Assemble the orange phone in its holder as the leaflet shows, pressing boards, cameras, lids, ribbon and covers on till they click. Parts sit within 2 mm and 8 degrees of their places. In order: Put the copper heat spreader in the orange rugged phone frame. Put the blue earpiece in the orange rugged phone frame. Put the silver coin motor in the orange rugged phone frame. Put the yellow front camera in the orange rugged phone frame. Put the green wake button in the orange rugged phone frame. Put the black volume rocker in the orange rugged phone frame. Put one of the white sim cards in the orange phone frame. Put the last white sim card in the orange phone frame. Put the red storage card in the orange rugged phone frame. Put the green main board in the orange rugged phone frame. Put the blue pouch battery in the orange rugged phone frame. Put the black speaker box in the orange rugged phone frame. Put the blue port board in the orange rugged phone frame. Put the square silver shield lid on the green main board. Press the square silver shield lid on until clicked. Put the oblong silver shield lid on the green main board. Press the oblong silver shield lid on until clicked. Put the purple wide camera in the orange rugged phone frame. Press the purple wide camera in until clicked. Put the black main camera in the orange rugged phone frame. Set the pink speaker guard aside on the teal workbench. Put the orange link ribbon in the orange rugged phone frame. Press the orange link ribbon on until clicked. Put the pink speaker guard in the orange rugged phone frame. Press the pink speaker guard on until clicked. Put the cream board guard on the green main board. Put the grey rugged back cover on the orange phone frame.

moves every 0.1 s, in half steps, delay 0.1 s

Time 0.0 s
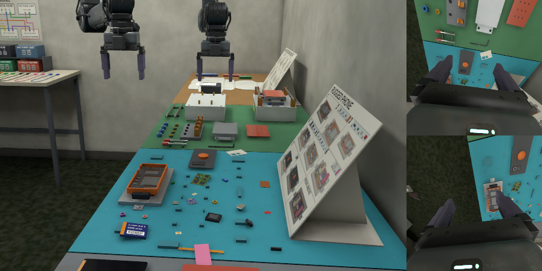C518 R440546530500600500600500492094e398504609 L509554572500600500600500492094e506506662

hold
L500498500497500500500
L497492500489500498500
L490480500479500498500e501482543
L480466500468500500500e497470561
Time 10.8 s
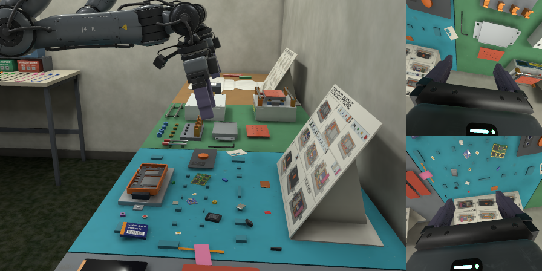C518 R503556469524597498507500600094e401509453 L511551587534594497508500600094e402506590

R565576539501502512460
R576588541500502514471
R583594547502502513500
R582594549502502513500
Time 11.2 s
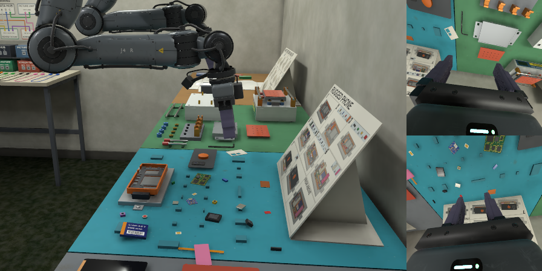C518 R521577479514599499509500600045e425519460 L512551587534594498507500600094e402506590

R581594548503500515500
R581590545502500513500
R571580540501502512500
R555564532501502509500
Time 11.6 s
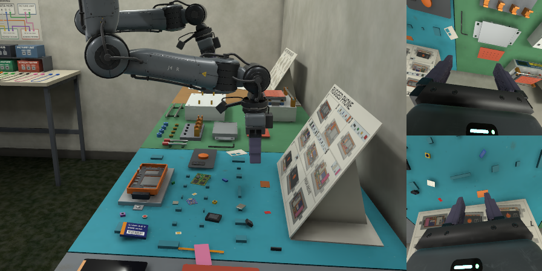C518 R538596489503600499509500600045e450521471 L512551587534594498507500600094e402506591

R533542518502500506500
R514520510
R504508502
R501502502500500500500
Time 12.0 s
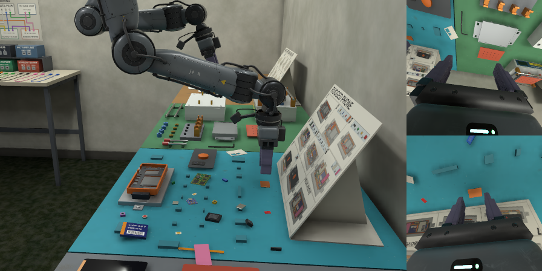C518 R542602492500600500509500600045e458520475 L511551587534594497508500600094e402506590

hold
hold
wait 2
R500512500
R500524500
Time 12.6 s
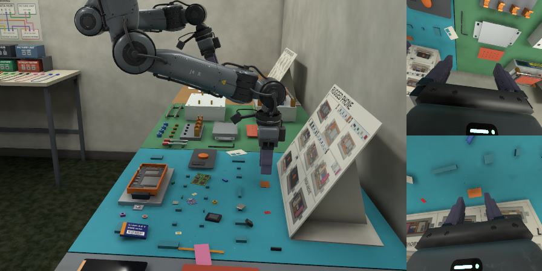C518 R542602492500600500509500600045e459520475 L511551587534594497508500600094e402506590

R501534502
R501540502
R500534500
R502524499
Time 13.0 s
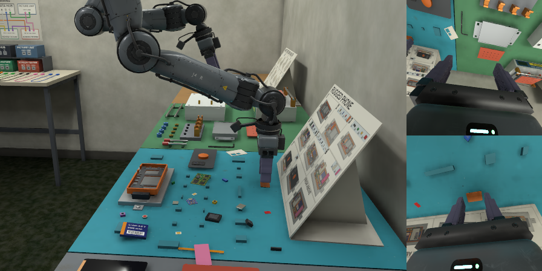C518 R543610493500600500509500600045e462519476 L512551587534594497508500600094e402506590

R500514500
R500508500
hold
hold
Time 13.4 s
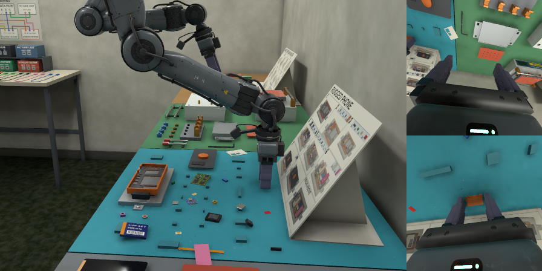C518 R542613492500600500509500600045e463519477 L511551587534594497508500600094e402506590

hold
R501502502
R500504500
hold
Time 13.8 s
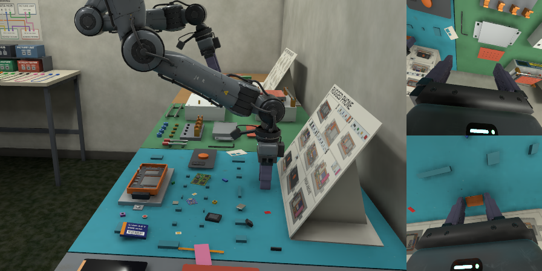C518 R543613493500600500509500600045e463519477 L511551587534594497508500600094e402506590

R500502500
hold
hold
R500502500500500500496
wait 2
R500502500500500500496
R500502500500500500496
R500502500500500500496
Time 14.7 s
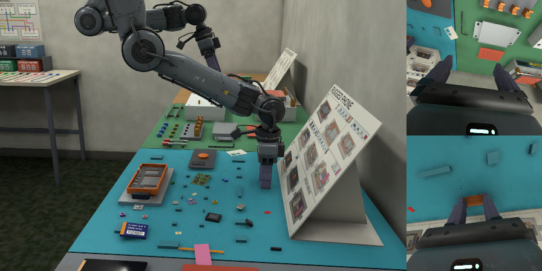C518 R543613493500600500509500600038e463519477 L511551587534594497508500600094e402506590

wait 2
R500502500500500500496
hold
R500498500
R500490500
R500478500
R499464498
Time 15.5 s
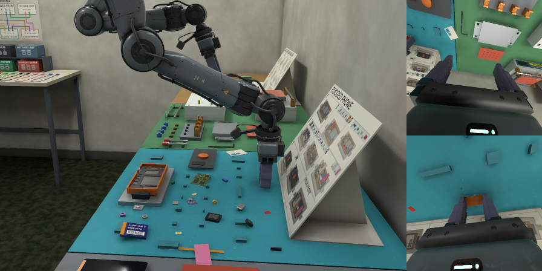C518 R543612493500600500509500600037e462519476 L511551587534594497508500600094e402506590

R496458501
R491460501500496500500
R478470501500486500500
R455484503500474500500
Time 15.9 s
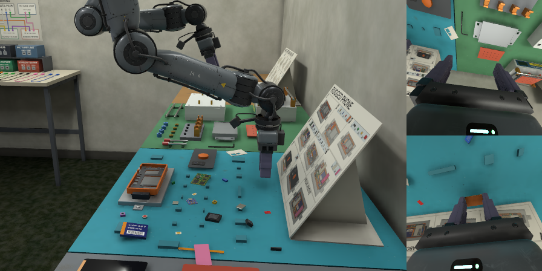C518 R541603493500600500507500600035e456520474 L512551587534594497508500600094e402506590

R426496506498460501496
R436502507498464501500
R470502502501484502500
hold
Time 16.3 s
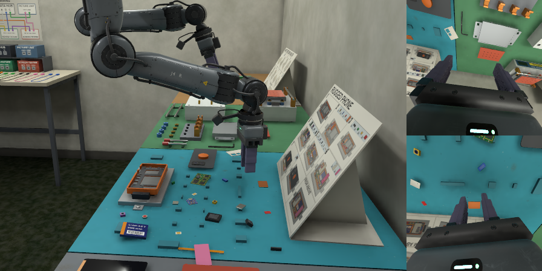C518 R529602493500600499483501599034e445521470 L511551587534594497508500600094e402506590

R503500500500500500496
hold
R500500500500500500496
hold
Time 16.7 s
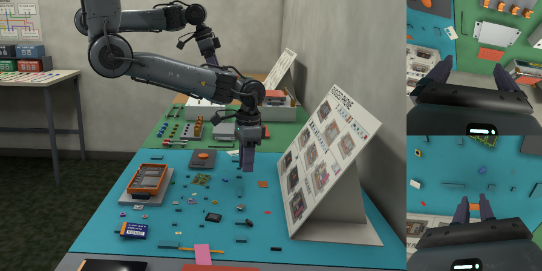C518 R529602494500600500483500599022e446521470 L511551587534594497508500600094e402506590

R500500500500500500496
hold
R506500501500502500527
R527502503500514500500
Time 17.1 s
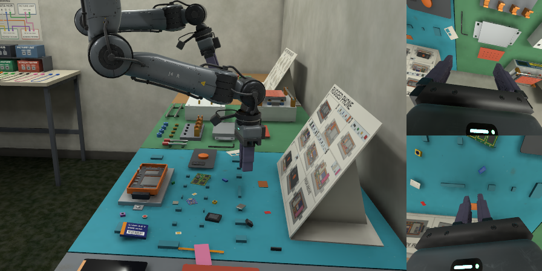C518 R529602494500600500483500599018e446521470 L511551587534594497508500600094e402506590

R550504504500524500500
R560502504500528500500
R554502503500526500500
R531502502500516500500
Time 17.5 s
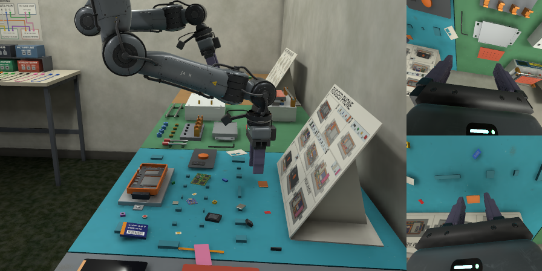C518 R539603495500600500500500600045e457520475 L512551587534594497508500600094e402506590

hold
hold
hold
R500510497
